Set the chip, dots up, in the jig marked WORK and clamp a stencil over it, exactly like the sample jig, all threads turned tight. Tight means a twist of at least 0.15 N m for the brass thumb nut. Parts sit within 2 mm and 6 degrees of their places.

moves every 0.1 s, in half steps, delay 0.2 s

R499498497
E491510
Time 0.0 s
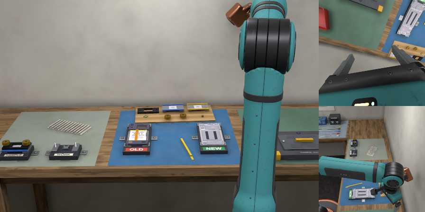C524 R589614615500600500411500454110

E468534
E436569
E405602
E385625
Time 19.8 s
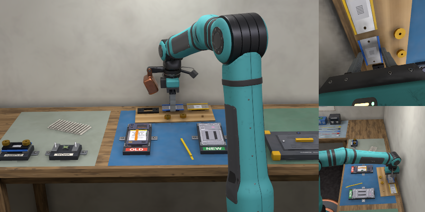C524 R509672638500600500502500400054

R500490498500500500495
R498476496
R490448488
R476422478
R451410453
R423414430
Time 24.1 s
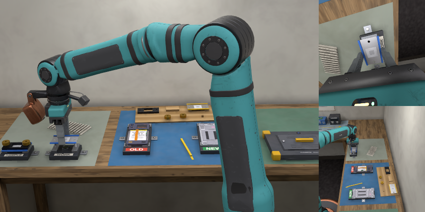C524 R419664559500600500498500400054

R502512498
R502512498
R502512500
R502512500
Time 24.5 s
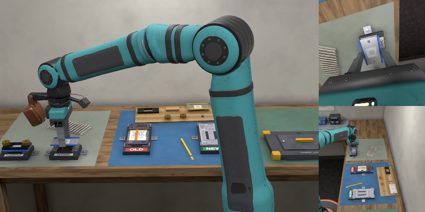C524 R419666559500600500498500400054

R502512500
R502512500
R502512498
R502510498
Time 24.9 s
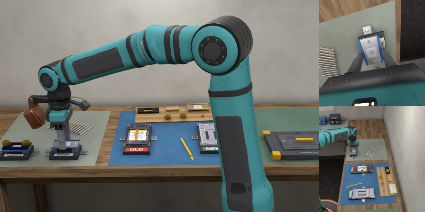C524 R419668559500600500498500400054

R504508498
hold
hold
hold
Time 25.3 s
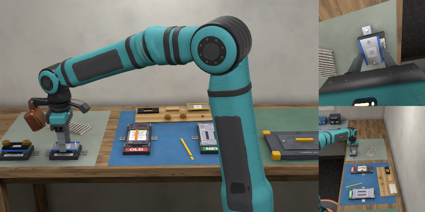C524 R419670559500600500498500400054

hold
R502500500500500500510
R502500500500500500509
hold
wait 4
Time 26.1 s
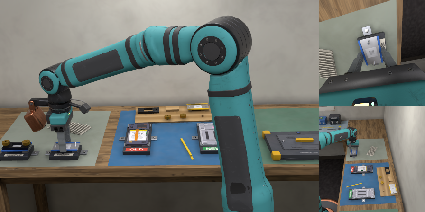C524 R419670559500600500498500400057

hold
R502490500
R502482500
R504462502
R506434504
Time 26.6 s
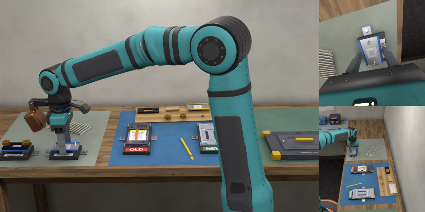C524 R419670559500600500498500400063

R518420518
R535420539
R562442569
R584464596
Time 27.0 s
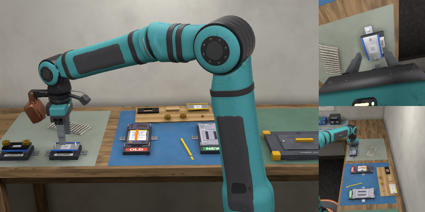C524 R420661560500600500498500400063

R603482618500498500500
R613492627
R619496633
R620498636
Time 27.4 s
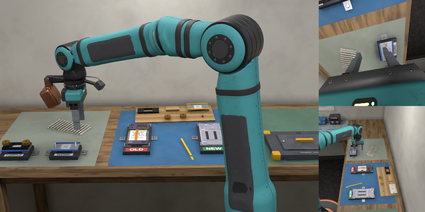C524 R434656576500600500498500400063

R622498638502496498500
R622498638
R622498638
R621498637500498500500
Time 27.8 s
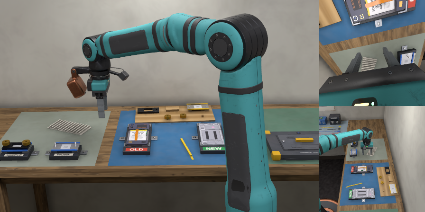C524 R452656597500600500500500400063

R622506636500498500500
R620520636
R616538630502498498500
R603554617502498498500
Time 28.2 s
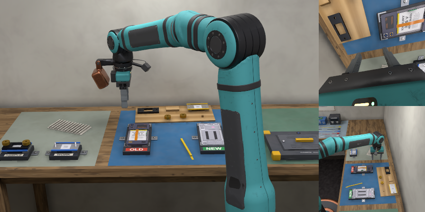C524 R467656615500600499500499400063

R581558593
R557550563
R534534536
hold
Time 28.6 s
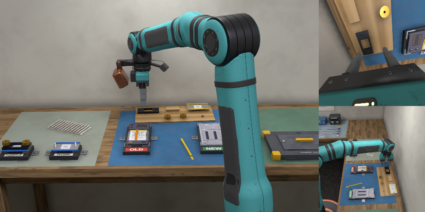C524 R482664632500600499501499400063

hold
hold
hold
hold
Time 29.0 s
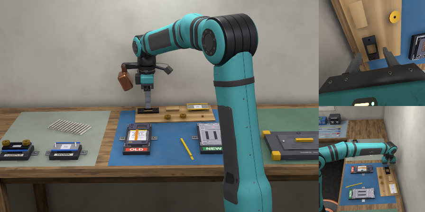C524 R485667636500600500501500400063

hold
hold
R498498498
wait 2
R498502498500500500490
R498508498
R498522498
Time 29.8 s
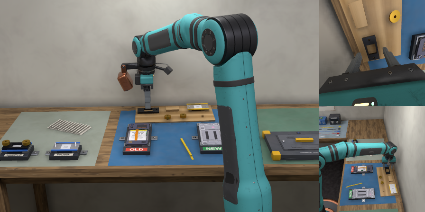C524 R485667636500600500501500400063

R500534498
R500534498
R500528498
R500516498
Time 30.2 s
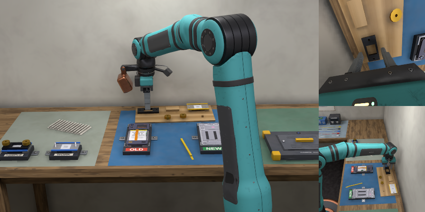C524 R485671635501600500501500400053

hold
hold
hold
hold
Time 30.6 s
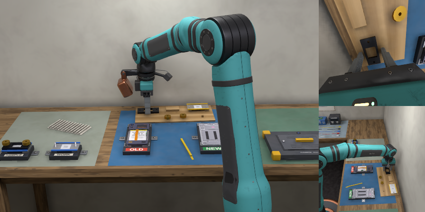C524 R485674635501600500501500400053

R502498500500500500483
hold
hold
hold
R500494498
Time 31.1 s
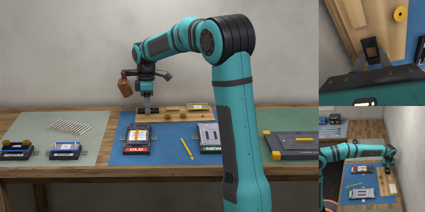C524 R485674636501600500501500400040

R500486498500500500494
R496464494
R490436486
R472416466
R451406439
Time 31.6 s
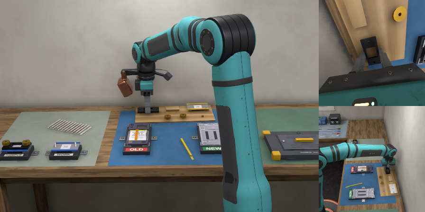C524 R484672635501600500501500400040

R427416413
R410436391
R398464377
R392482370500502502500
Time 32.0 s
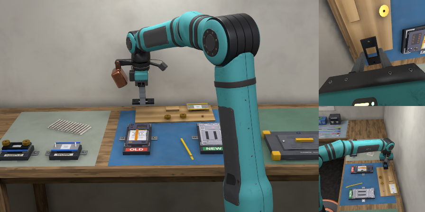C524 R477659627501600500501500400040

R390492366
R388496366500504502500
R389498365
R387498365
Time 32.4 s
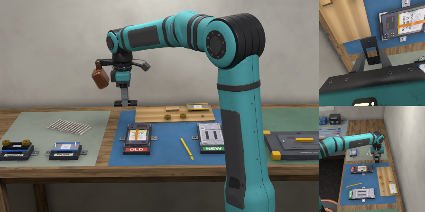C524 R463656610501600500501500400040

R388498366498502502500
R388498364498502502500
R389500364
R389504367
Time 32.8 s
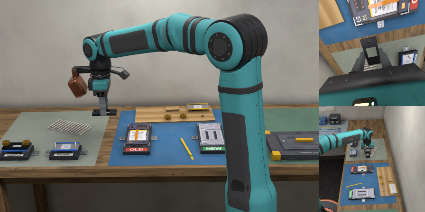C524 R444655588501600500499500400040

R397514375500502500500
R407528389
R429536411
R451536439498502502500
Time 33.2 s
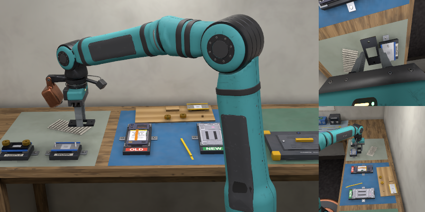C524 R427657569501600500499500400040

R473526464
hold
hold
R500500498
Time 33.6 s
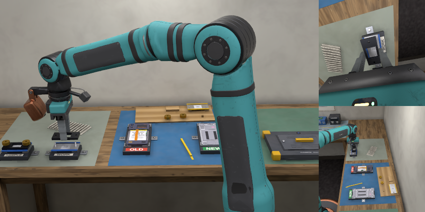C524 R420661559501600500498500400040

hold
hold
hold
hold
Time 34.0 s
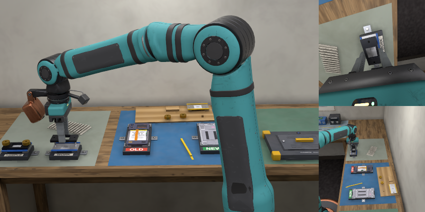C524 R419662559500600500498500400040

R504496500
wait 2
R504498500
R504502500
R504504500
R504508500
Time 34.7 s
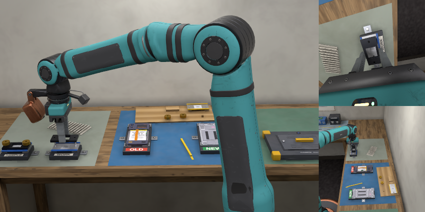C524 R419663559500600500498500400040

R504510500
R504512500
R504512500
R502512498
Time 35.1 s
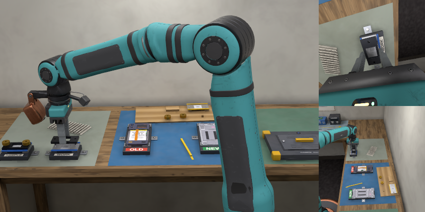C524 R419664559500600500498500400040

R502496500
hold
R504492500
hold
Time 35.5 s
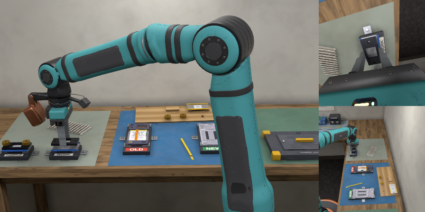C524 R419666559500600500498500400040

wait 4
R504500498
R504502498
R504504500
R504504500
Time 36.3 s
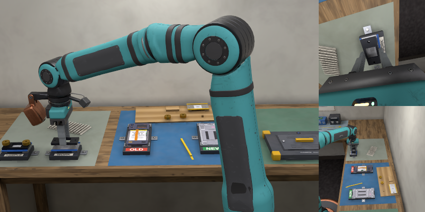C524 R419665559500600500497500400040

hold
hold
R504500500
hold
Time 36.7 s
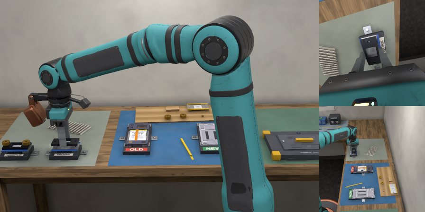C524 R419666559500600500497500400040

hold
R504500500
hold
R504500500
hold
R504500500
hold
R504500500
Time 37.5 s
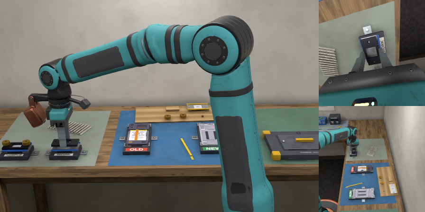C524 R419667559500600499497499400040

hold
R504500500
hold
R504500500
hold
R504500500
hold
R504500500
hold
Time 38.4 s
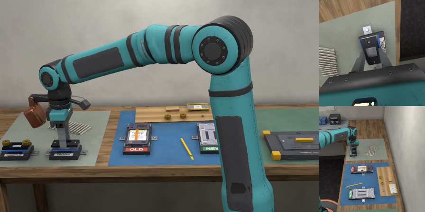C524 R419667559500600499497499400040

R504500500
R504500500
hold
R504500500
hold
R504500500
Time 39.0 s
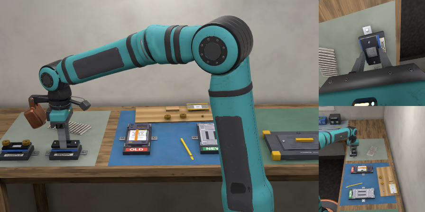C524 R419668559500600499497499400040

hold
R504500500
hold
R504500500
R504500500
hold
R504500500
hold
R504500500
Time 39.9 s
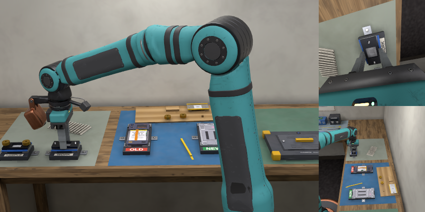C524 R419668559500600499498499400040

R504500500
hold
R504500500
R504500500
hold
R504500500
R504500500
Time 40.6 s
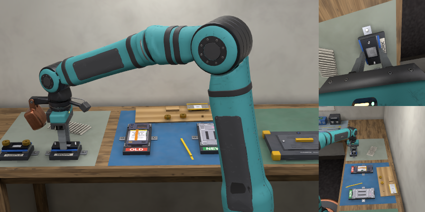C524 R419669559500600499498499400040

hold
R504502500
hold
hold
R502502498
hold
R502502498500502500500
hold
hold
R504500500
hold
R502502498
hold
hold
R500500500
hold
R502502502
R504502502
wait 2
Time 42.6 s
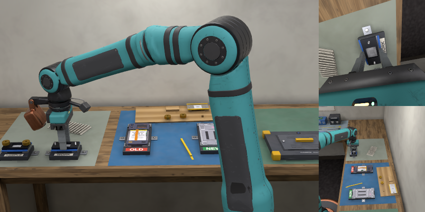C524 R419669559500600500497500400040

R506500500
R508500500
hold
R506502498
hold
R504502496
R502502496
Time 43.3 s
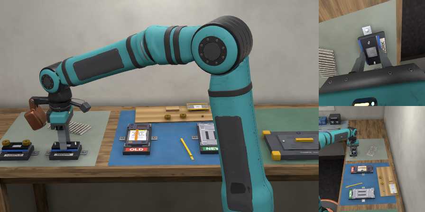C524 R419669559499600500497500400040

R500500496500500498500
R498502496500498498500
hold
R498502498
R498502500500498500500
R500500498
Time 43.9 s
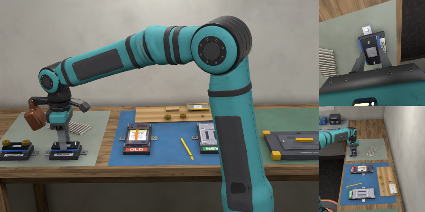C524 R419669559500600500497500400040

hold
R498502498
hold
R496502500
R496500502
hold
R498502504
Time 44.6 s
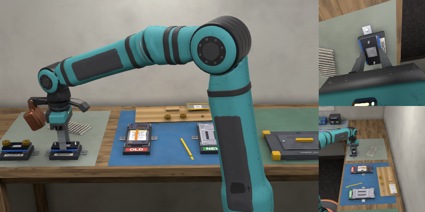C524 R419669559501600500498500400040

R502502502500500500500
R504502502
R506500500
R508496498500502498500
R508494498
R508496496500504498500
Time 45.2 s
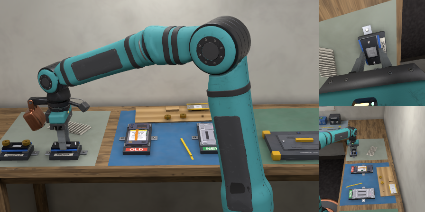C524 R419669559501600500498500400040

R506498496500504500500
R506500496
R506502496
R506504498500500498500
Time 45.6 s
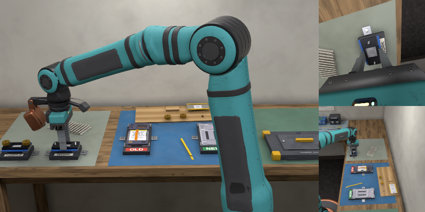C524 R419669559501600500496500400040

R504504498
R504504498500498500500
R502504500
R502502500502498500500
R502502500502500500500
hold
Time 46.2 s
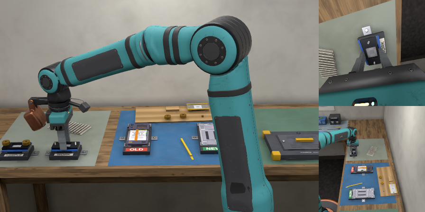C524 R419669559501600500497500400040

hold
R502500502
R502496504
R504494506
R504496504
R506498506
R506500506
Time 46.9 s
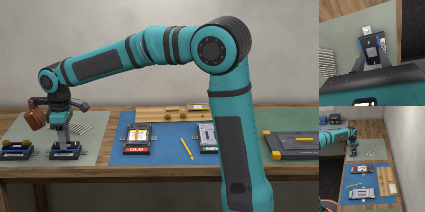C524 R419669559501600500497500400040

R506502504
R506504504
R504504502502500500500
R502502500
R502502498502498500500
R500502496
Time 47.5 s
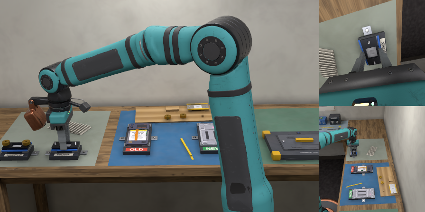C524 R419669559500600500497500400040

R500500494
R498502492
R498502492502502500500
R500502494500504500500
R502500494500504500500
